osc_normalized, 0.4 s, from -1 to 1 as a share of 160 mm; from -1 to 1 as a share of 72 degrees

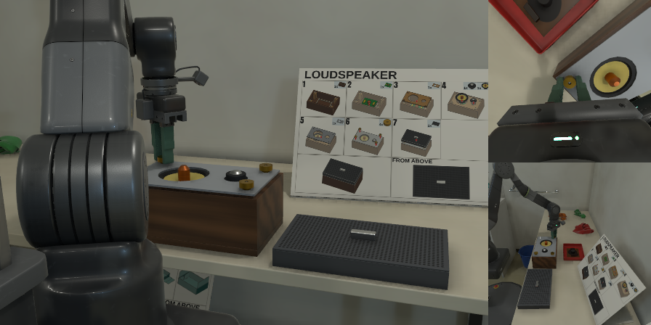R 522 156 123, 0 0 -100, -55 -83 0, 24. Base. Camera -392 -328 381, 91 32 -26, 32 -95 -1

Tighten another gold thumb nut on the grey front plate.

[0.000, 0.000, 0.000, -0.001, 0.000, -0.655, 1.00, 0.000, 0.000, 0.000]
